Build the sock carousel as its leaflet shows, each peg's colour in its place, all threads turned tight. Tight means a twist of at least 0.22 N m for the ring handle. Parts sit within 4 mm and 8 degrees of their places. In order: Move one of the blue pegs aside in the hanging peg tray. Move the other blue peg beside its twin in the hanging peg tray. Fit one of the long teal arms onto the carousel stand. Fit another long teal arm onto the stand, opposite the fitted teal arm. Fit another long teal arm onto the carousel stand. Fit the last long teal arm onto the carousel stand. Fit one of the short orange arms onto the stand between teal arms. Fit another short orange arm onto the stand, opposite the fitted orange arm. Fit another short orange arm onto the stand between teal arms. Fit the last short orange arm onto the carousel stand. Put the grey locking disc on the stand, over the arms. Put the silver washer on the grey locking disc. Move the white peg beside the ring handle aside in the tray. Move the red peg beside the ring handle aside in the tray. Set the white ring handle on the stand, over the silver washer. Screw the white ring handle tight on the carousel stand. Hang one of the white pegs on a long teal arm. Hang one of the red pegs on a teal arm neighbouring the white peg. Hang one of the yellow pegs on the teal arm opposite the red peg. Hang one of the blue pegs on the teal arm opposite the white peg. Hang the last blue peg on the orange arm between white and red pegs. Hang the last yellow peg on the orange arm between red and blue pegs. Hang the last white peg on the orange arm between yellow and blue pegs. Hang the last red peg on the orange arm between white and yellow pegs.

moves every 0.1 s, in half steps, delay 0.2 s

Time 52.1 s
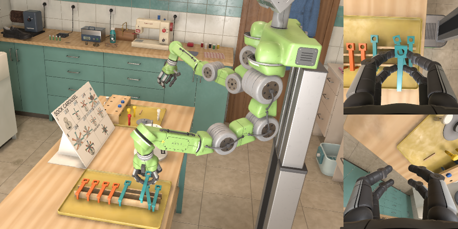C525 R503690765481596520426499433034t518475646i518524646m482525646r482476647e566641696 L489704537506594535599500485019t518517646i518482646m482487645r482511645e558656540

R502458498e498456502 L502458500e498460500
R502474498e498468500 L502474500e498472500
hold
hold
hold
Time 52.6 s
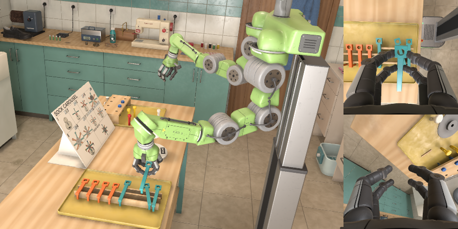C525 R503681765481596520426498433034t518475646i518524646m482525646r482476647e566632695 L490695537506594535599500485019t518517646i518482646m482487645r482511645e558648541

hold
hold
L504496516498506502500
L506494538498512504500e510496518
L510492568496522508500e516500530
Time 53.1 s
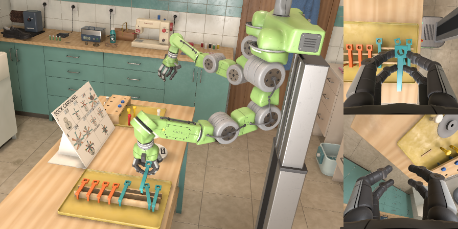C525 R503681765481596520426499433034t518475646i518524646m482525646r482476647e566632695 L489695537506594535599500484019t518517646i518482646m482487645r482511645e558648541

R502498500 L514490594494530510500e522506538
L522488612492536512500
L528486618492540512500
L532486618492544512500
L536486614492546510500i500545470m500539474r500463475
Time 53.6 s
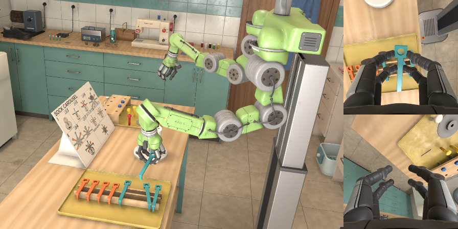C525 R503681765481596520426499433034t518475646i518524646m482525646r482476647e566632695 L493693560505596527591506460019t518517646i518482646m482487645r482511645e566649551

L538484614492548510500
L538484614492548508500
L538484616492548508500
L538486616492548508500
L540486616492548506500
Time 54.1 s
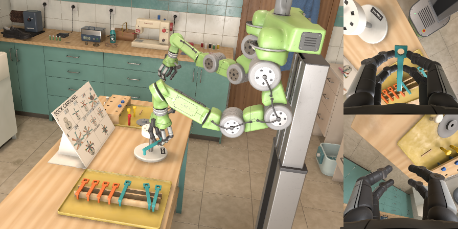C525 R503681765481596520426499433034t518475646i518524646m482525646r482476647e566632695 L502689590505599516566509425019t518517646i518482646m482487645r482511645e570649559

L542486614492546504500
L544484612494544502500
L548488608494544502500
Re498500502 L546496594494538502500e492480550
Re498502502 L540506576496530502500e498482542
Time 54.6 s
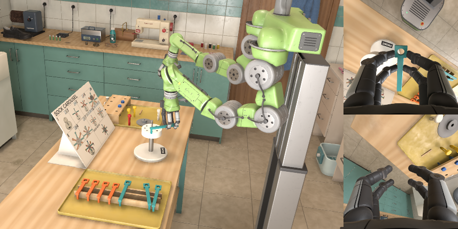C525 R503681765481596520426499433034t518475646i518524646m482525646r482476647e566632695 L513686621505600505528503404019t518517646i518482646m482487645r482511645e567645572

L528512544498518500500
L516514520
L506508504502502500500
hold
hold
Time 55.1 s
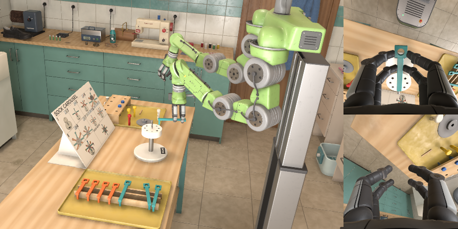C525 R503681766480596520426498433034t518475646i518524646m482525646r482476647e566632695 L521688635505600500510500400019t518517646i518482646m482487645r482511645e567643578

L502498498
hold
L502502498
L500508498
L500514498
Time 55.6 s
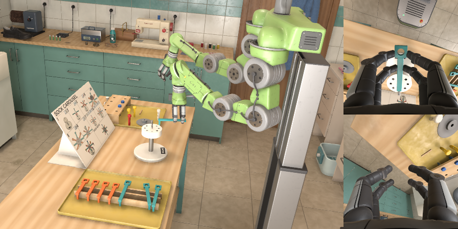C525 R503681765481596519426498433034t518475646i518524646m482525646r482476647e566632695 L521688635505600501509500400019t518517646i518482646m482487645r482511645e567643578

L500518496502500500500
L502520496
L502518498
L502514498
L502508498
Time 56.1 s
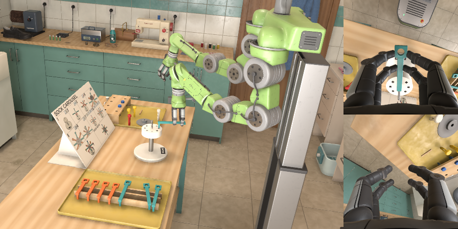C525 R503681765481596520426498433034t518475646i518524646m482525646r482476647e566632695 L520693635505600502509501400019t518517646i518482646m482487645r482511645e567646578

hold
hold
Lt500468481i500546469m500539475r500463476
hold
hold
hold
